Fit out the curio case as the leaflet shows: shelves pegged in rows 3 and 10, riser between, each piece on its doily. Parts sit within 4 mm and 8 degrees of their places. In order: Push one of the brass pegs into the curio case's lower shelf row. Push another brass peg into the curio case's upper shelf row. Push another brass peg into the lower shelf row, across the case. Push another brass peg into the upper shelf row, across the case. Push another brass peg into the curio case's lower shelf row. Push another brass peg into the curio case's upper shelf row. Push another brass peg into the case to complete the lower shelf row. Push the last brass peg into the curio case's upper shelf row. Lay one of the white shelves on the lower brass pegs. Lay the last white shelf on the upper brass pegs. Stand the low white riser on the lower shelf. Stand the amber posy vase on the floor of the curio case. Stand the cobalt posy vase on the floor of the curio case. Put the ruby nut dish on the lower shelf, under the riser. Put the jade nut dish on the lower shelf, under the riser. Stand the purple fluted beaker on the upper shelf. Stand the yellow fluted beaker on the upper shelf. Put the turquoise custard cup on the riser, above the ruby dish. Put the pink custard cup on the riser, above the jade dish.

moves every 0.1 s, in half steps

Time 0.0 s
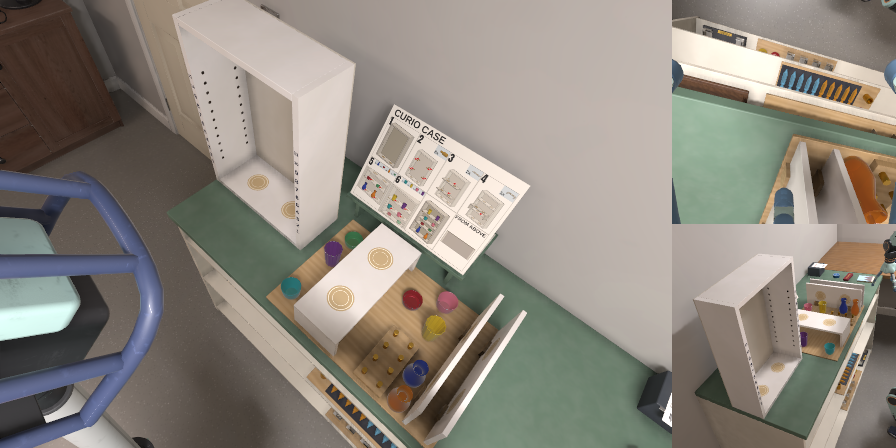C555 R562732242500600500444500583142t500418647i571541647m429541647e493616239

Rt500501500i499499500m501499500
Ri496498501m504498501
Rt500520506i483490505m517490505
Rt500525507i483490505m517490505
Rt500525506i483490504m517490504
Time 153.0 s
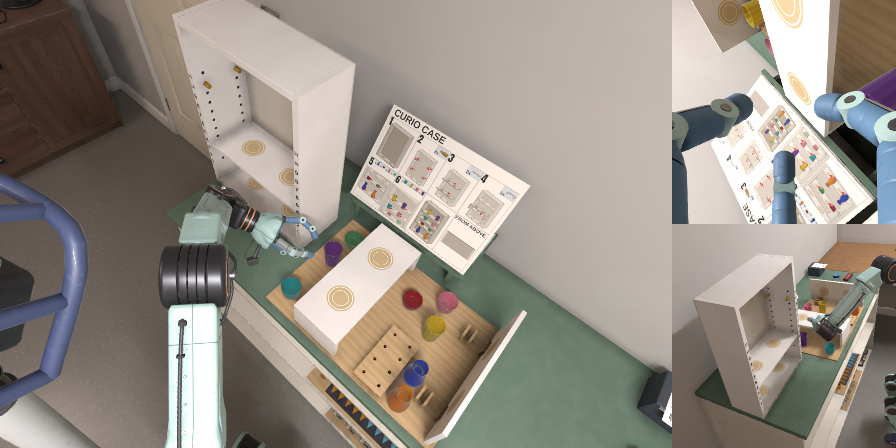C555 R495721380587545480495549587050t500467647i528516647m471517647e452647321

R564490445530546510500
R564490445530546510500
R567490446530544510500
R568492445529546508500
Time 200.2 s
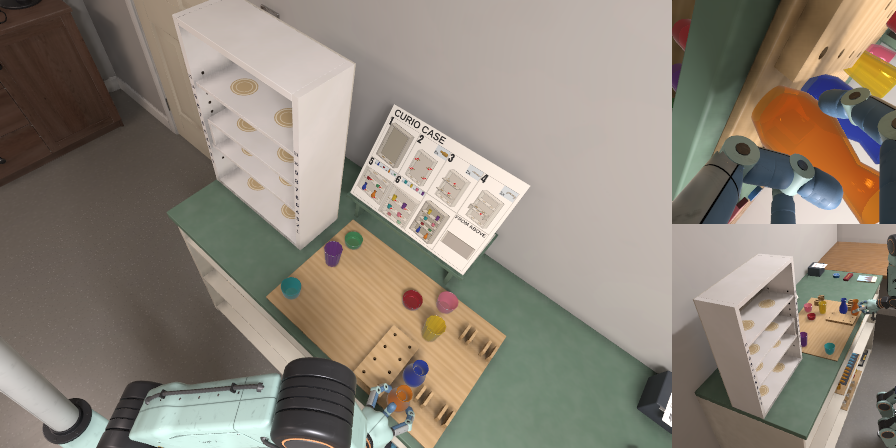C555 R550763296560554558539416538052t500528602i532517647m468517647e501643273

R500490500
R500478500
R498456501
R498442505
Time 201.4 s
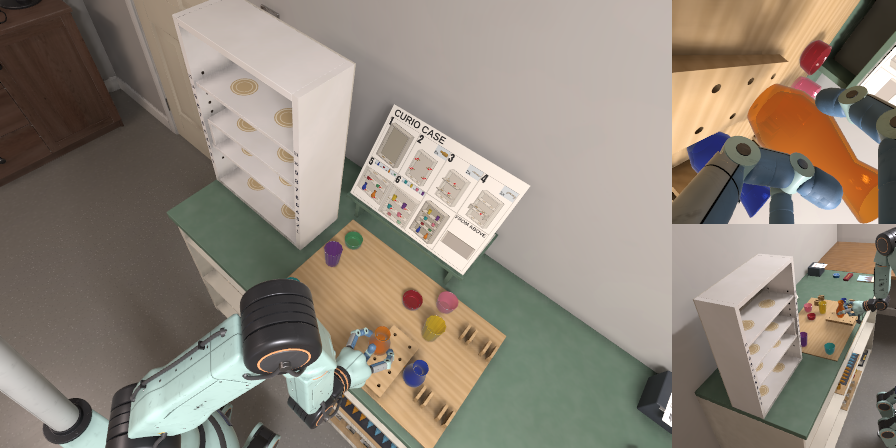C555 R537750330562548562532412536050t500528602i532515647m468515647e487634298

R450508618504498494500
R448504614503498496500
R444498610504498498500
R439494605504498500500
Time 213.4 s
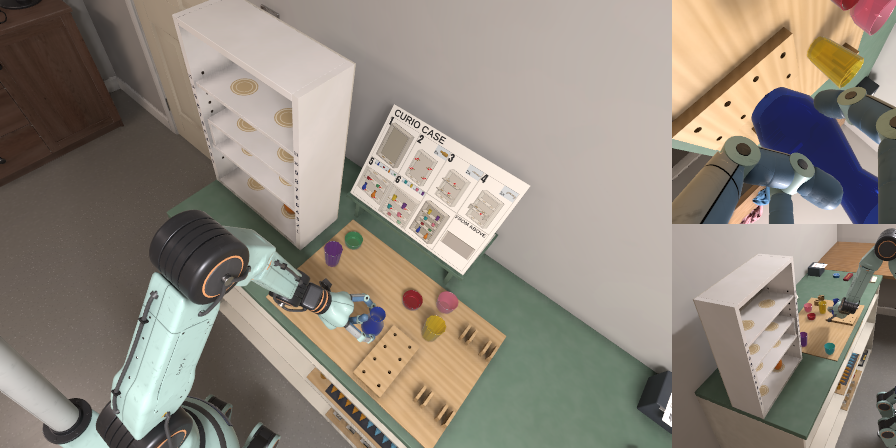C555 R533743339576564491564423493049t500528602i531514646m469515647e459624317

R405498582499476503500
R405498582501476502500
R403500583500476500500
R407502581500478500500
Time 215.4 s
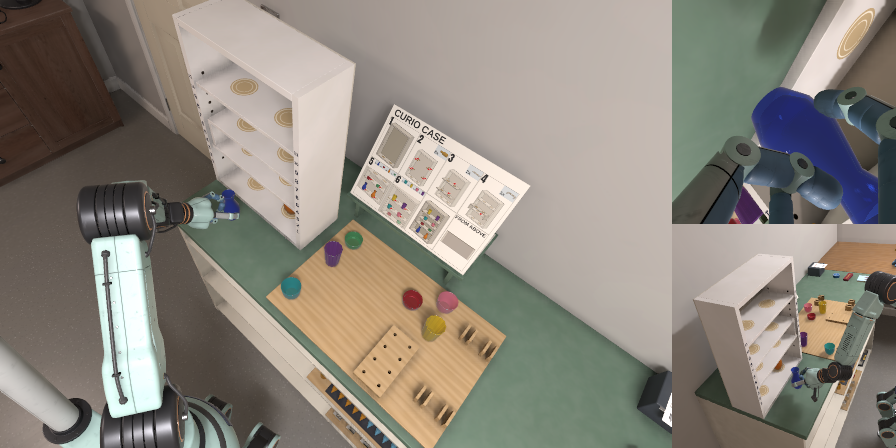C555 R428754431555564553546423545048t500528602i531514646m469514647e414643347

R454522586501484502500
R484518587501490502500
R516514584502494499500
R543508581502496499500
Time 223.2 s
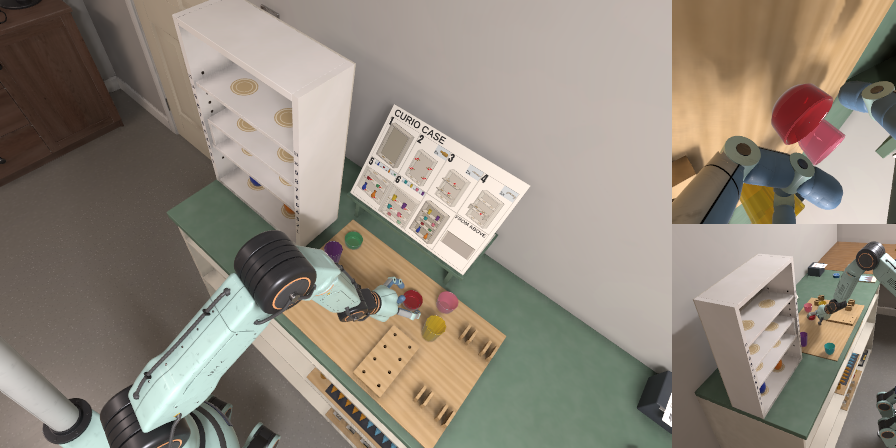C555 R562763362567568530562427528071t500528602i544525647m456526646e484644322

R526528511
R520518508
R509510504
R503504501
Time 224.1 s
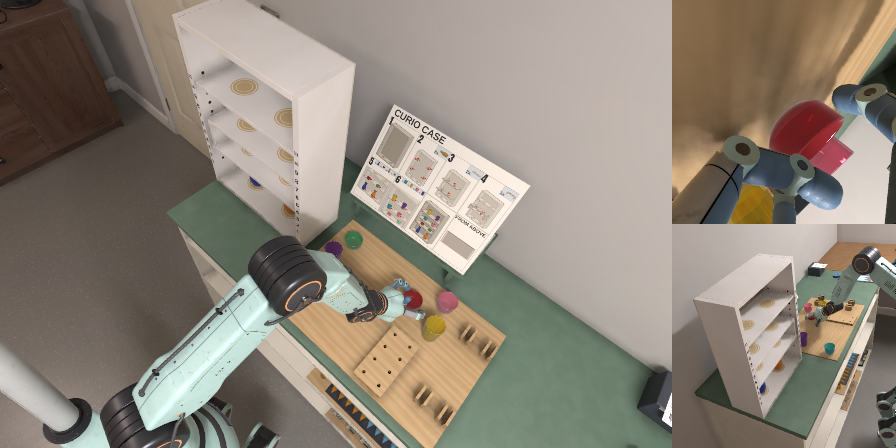C555 R567768364567568530562427527061t500528602i538521647m462522646e488649324

Rm507496500
Ri496498499m504498500
Ri494498499m506497500
Ri492497499m509496500
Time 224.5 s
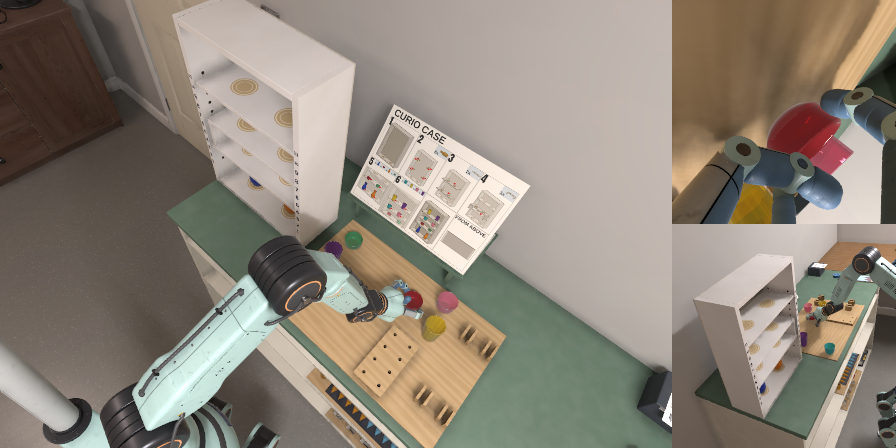C555 R567768364567568530562427527054t500528603i533518647m467519647e488649324

Ri490497498m511495499
Ri489497498m512495498
Ri487497497m513495496
Ri486498497m512496496
hold
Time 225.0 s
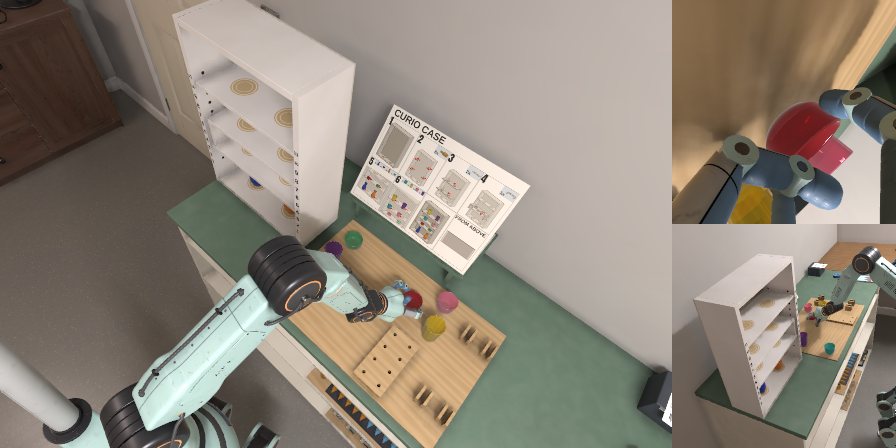C555 R567768364567568530562427528052t500528602i533518647m468517647e488649324

R500498500
R500490500
R500476500
R498458501
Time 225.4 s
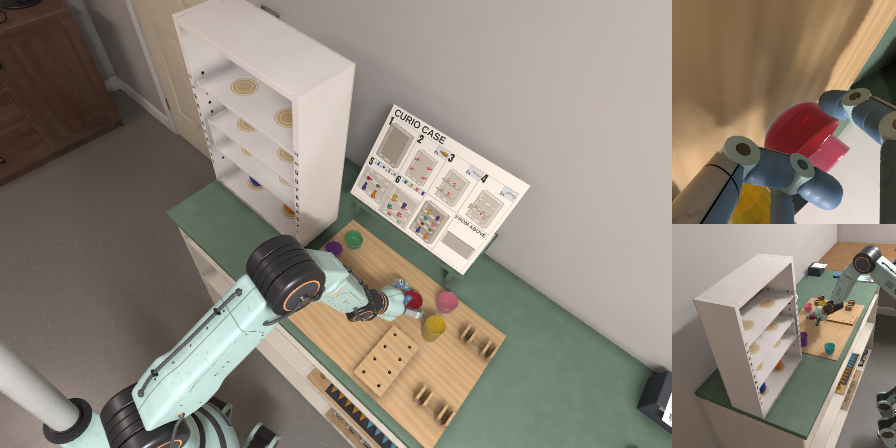C555 R567765364567568530562427528051t500528602i532518647m468516647e487648323

R496442502
R481436503502498499500
R461438507503496496500
R433450514504494494500
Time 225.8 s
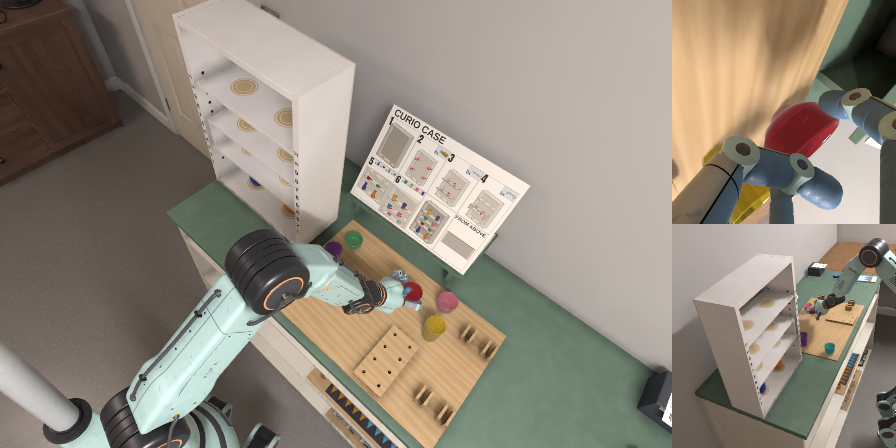C555 R564754365567567532561426527051t500528602i532518647m468516647e479638319

R411462519505492493500
R396474521505490493500
R388480523505490493500
R384482528505492493500
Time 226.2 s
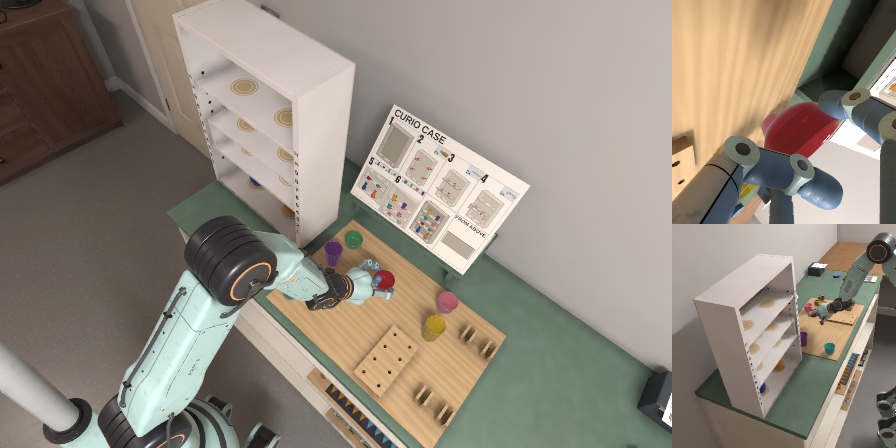C555 R540745370568561539554421528051t500528602i532518647m468516647e467629319

R386480531505492493500
R387480533505490493500
R388480535506492495500
R389480538504492495500
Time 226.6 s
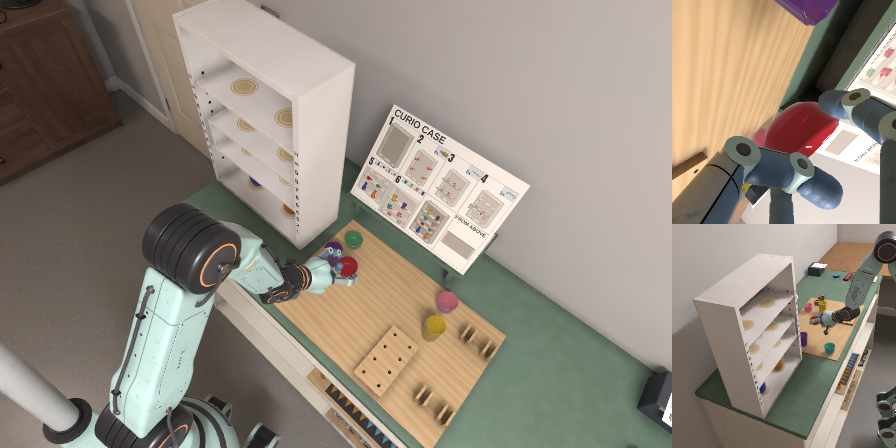C555 R515740377569556546548417528051t500528603i532518647m468516647e454624321

R391480542504492495500
R390478545505492497500
R391478546502492499500
R393476550502492499500
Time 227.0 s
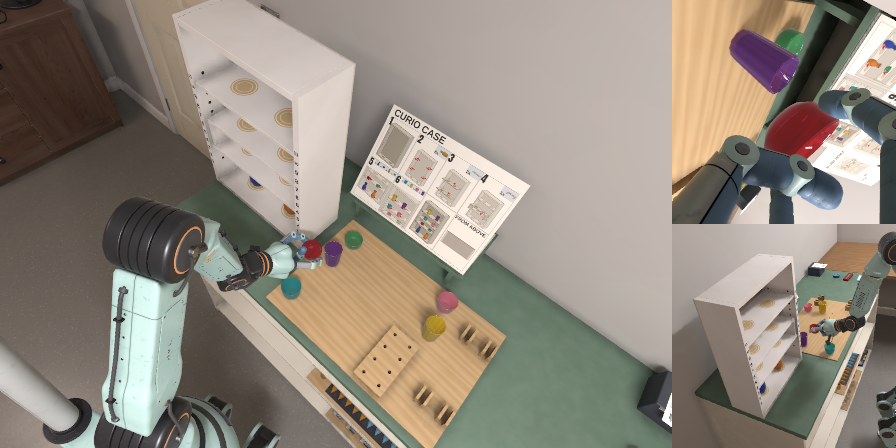C555 R491736386568553551545415529051t500528602i532518647m468516647e442622321

R393476554500494500500
R397478557498494501500
R398478561499492503500
R399476562497492504500
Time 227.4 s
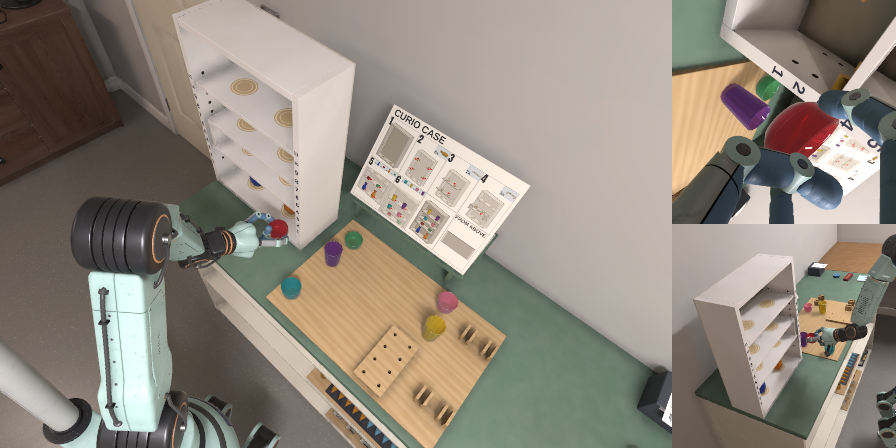C555 R470731396566553553543415531051t500528602i532518647m468516647e432621322

R403476565496492505500
R405476569496490506500
R407474570495490507500
R411474572492490506500
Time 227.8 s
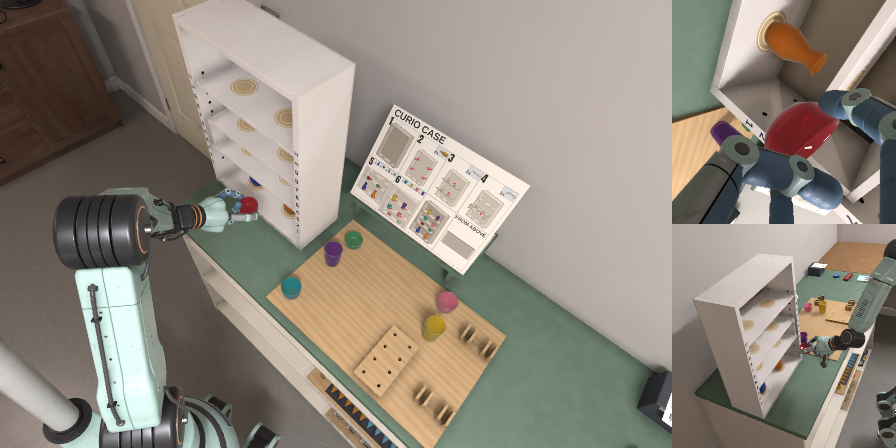C555 R449726411561557556544418536051t500528602i532518647m468516647e425622324

R413474576492490506500
R416476578490490507500
R423478582490488507500
R440484584492488506500
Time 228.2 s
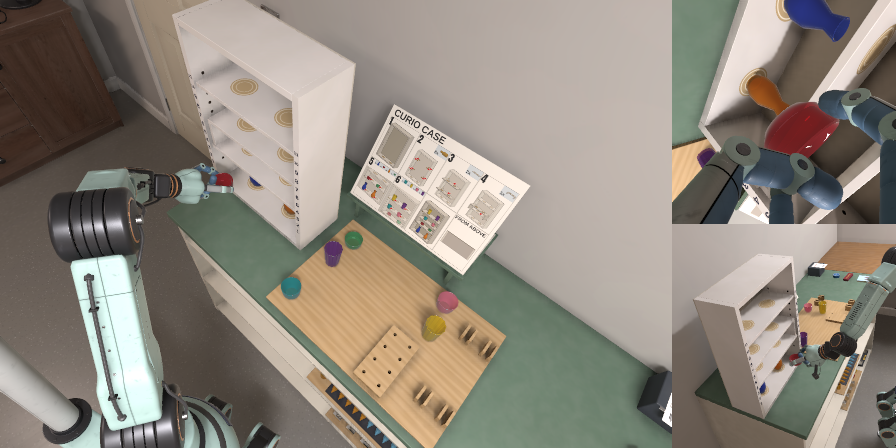C555 R428720430553565555545424546051t500528602i532518647m468516647e419627331

R459490582494492505500
R482500570496494505500
R499506556
R505504531
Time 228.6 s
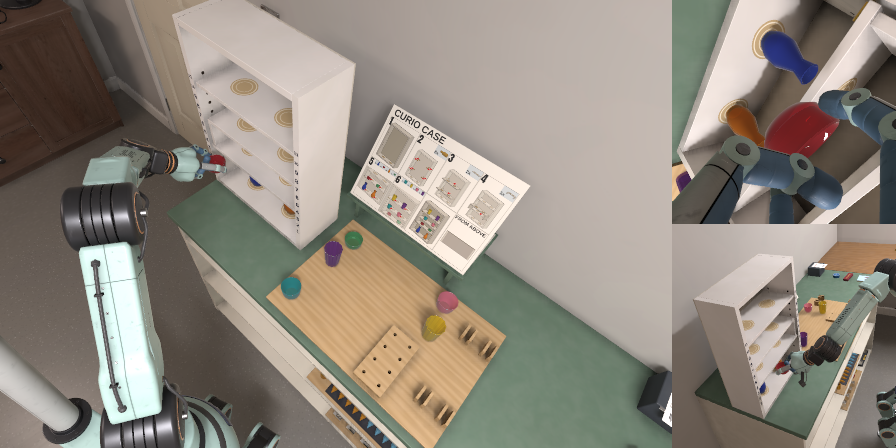C555 R422720445549569554546427551051t500528603i532518647m468516647e416635339

hold
hold
hold
hold
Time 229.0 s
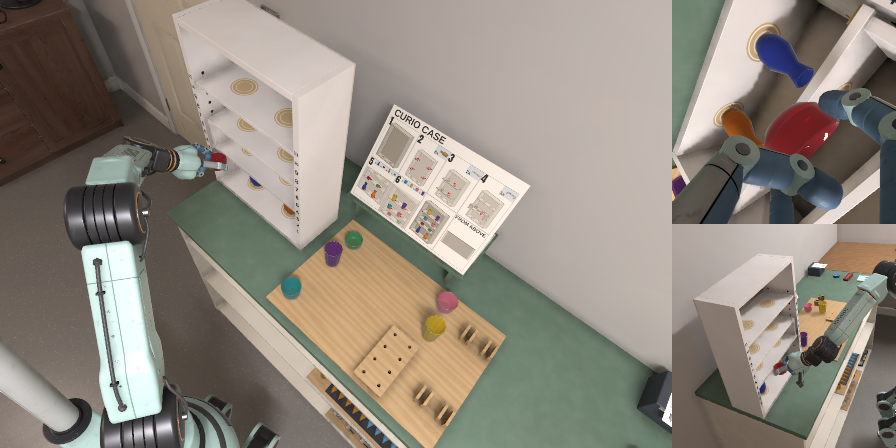C555 R422720446549568554545427551051t500528602i532518647m468516647e416635340

hold
R508504507504500495500
R518508518506500490500
R528512528506500490500
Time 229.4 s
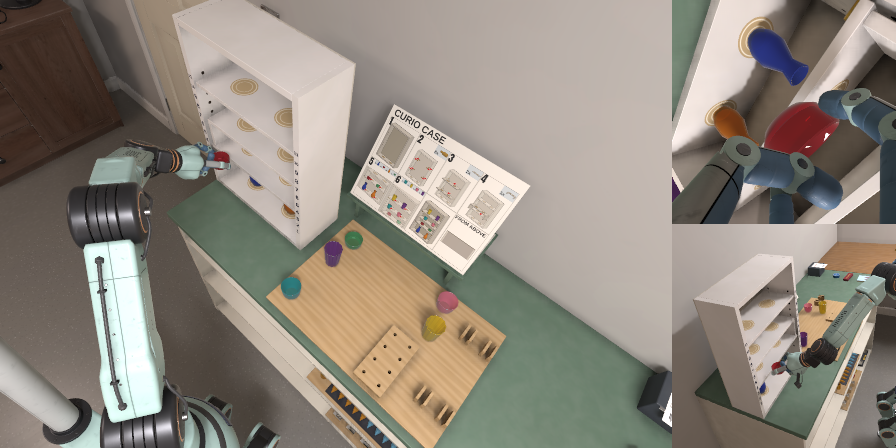C555 R425721449552564556542424549051t500528602i532518647m468515647e416637341

R535510538507500492500
R541504544504500494500
R543502550
R541502546
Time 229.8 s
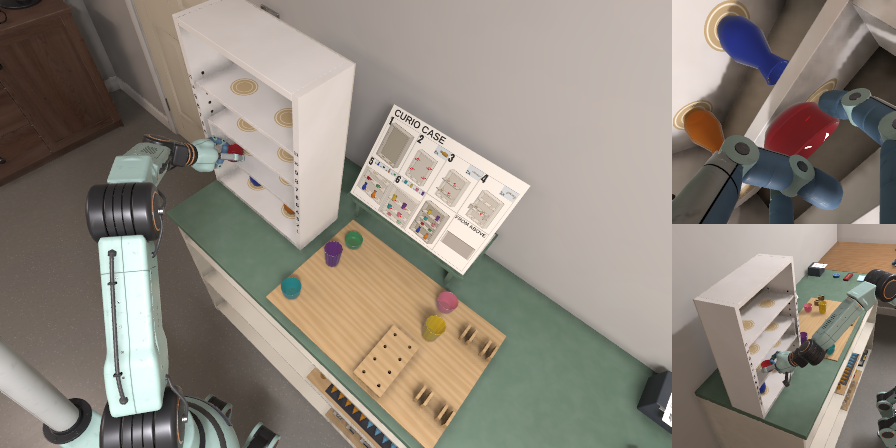C555 R434722459554562557540421547051t500528602i532518647m468515647e418643347

R535502538
R526502529
R520506521
R511506512
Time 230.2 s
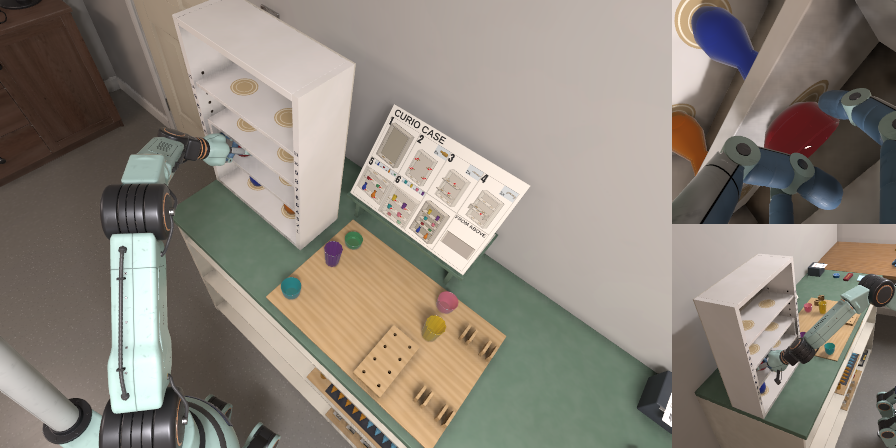C555 R439724465554562557540421547051t500528602i532518647m468515647e420648351

R505508504
hold
hold
hold
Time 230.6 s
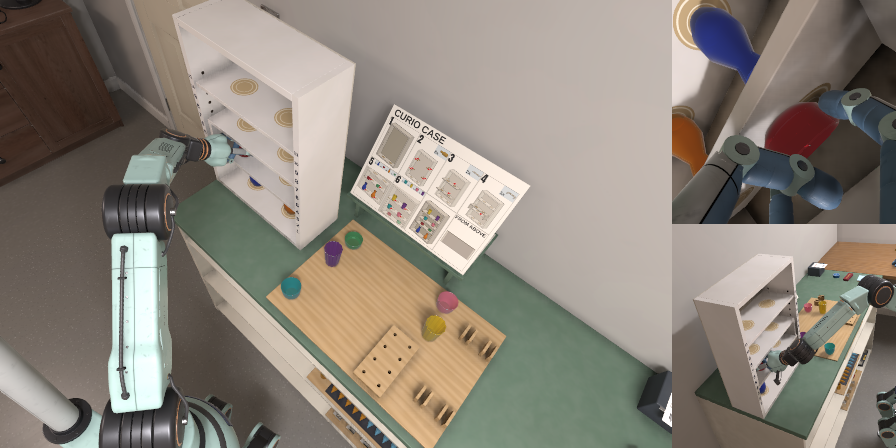C555 R440724465554562558540421547051t500528602i532518647m468516647e421649352

Ri513508500m487508500
Ri515508501m485508501
Ri516509501m484509501
Ri509505499m492506499
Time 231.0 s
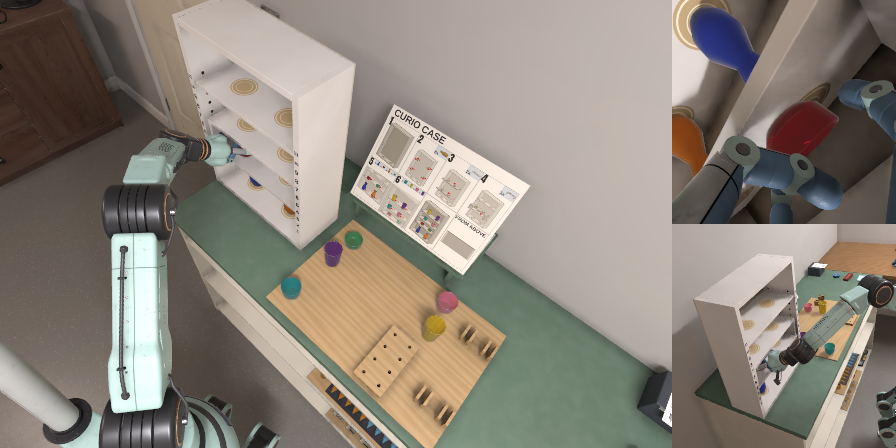C555 R440724465554562558540421547074t500528602i546526648m453524648e421649352

Ri501501499m500502499
Ri497499499m504500499
hold
Ri497499500
hold
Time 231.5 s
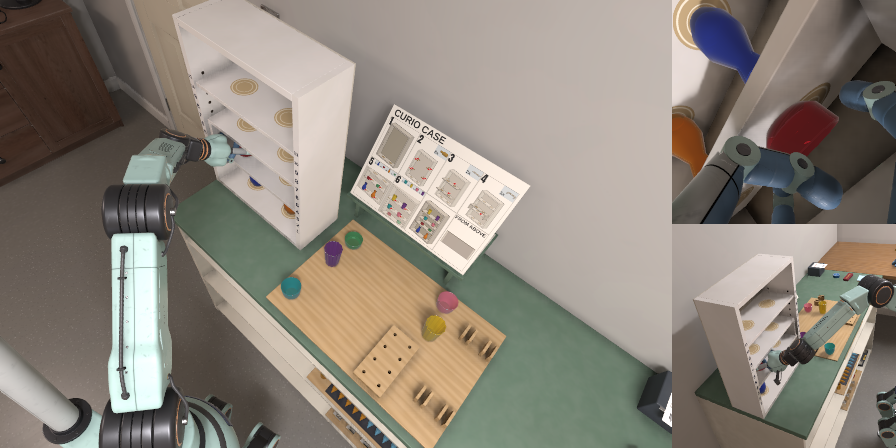C555 R440724465554562558540421547071t500528602i544526647m456525646e421649352

hold
R486498487502500499500
R475494472504500498500
R469496466508500498500
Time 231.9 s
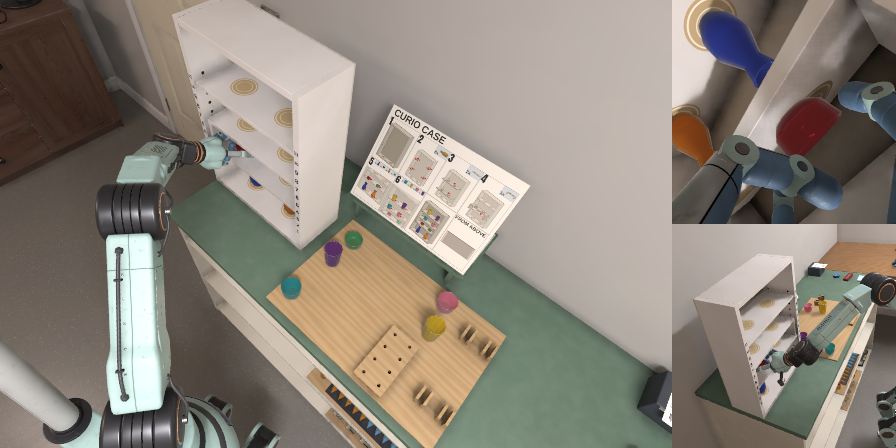C555 R436723462554560559539420545071t500528602i544526647m456525646e419646350

R474500471512500496500
R484502481
hold
R500502500500500500500
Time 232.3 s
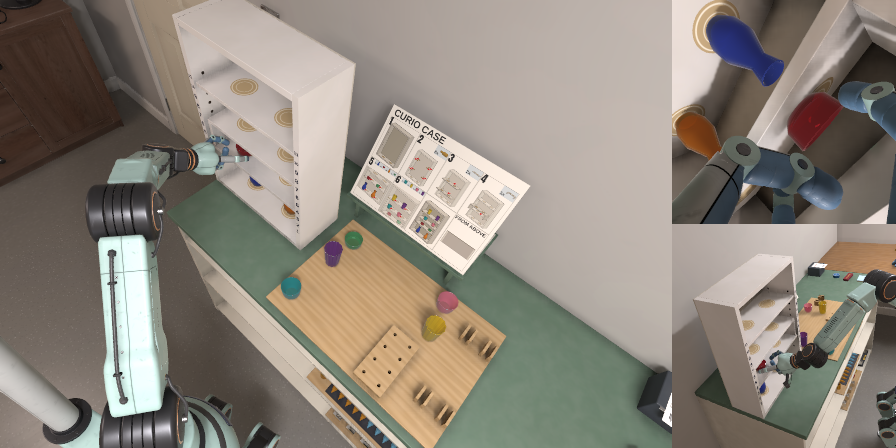C555 R433723458555556562538417542071t500528602i544526647m456525646e418643347

hold
hold
hold
hold
hold
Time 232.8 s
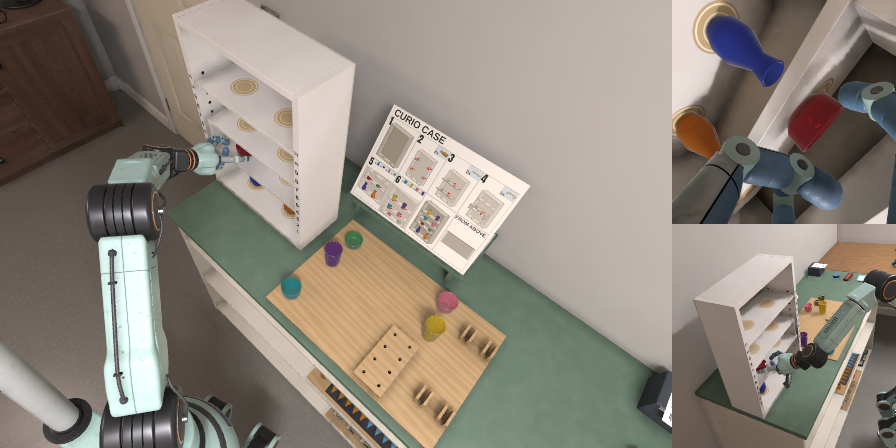C555 R433724458555556562538417542070t500528603i544526647m456525646e418643348

R502500499
hold
hold
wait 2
Ri487492500m512494501
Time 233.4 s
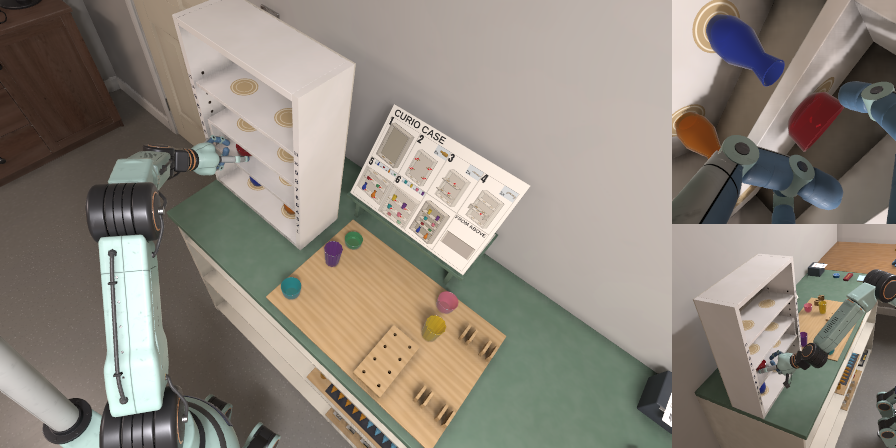C555 R433724458555556562538417542071t500528602i544526647m456525646e418643347

Ri489494501m510495502
Ri490494501m510495501
Ri490494500m510494500
Ri489494500m511494500
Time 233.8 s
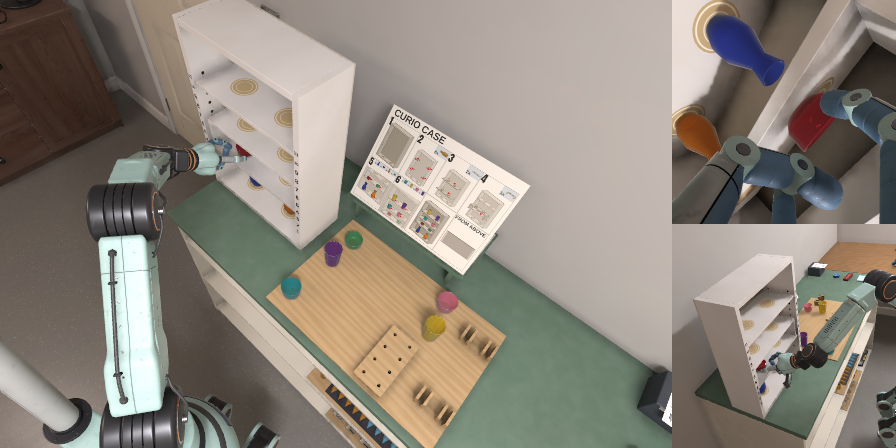C555 R433724458555556562538417542051t500528602i531518648m468519648e418643347

Ri489493499m511494499
Ri491495499m510494499
hold
hold
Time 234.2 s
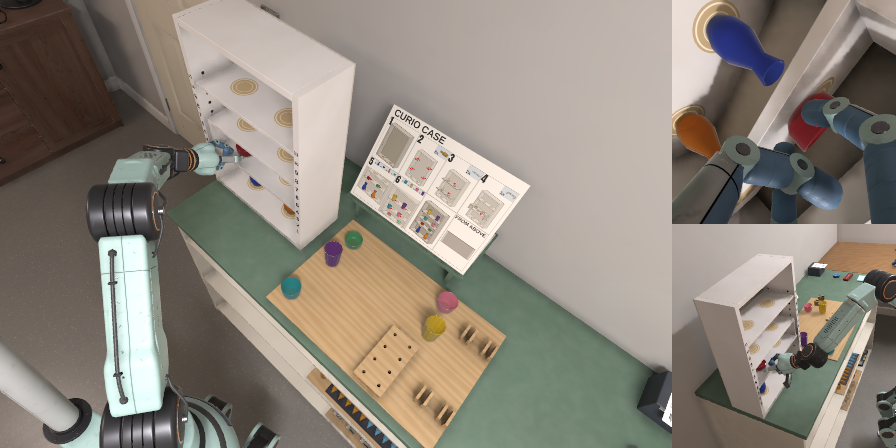C555 R433724458555556562538417542033t500528603i519511647m480512647e418643347

hold
hold
R507500510
R516500519
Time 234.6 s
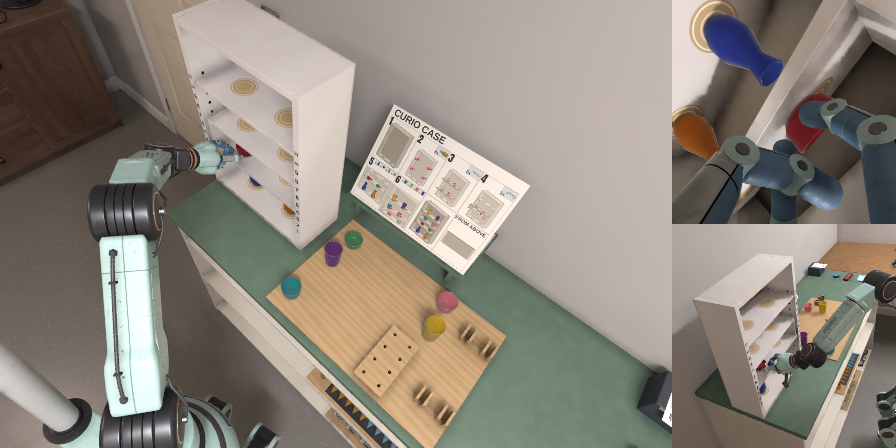C555 R434723459555556562538417542031t500528602i518511647m482511647e418644348

R522502525
R523500527501500497500
R519500520
R514500513
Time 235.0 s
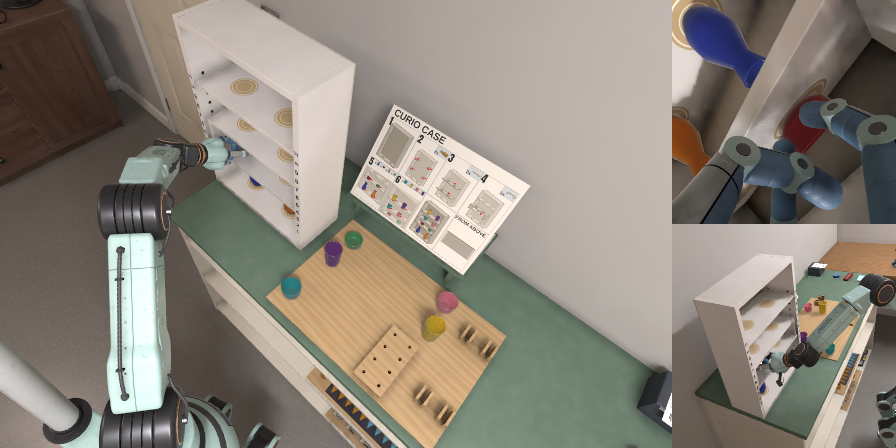C555 R439724465556556562537417542031t500528602i518511647m482510647e420647351

hold
R501500502
hold
hold
R501500502
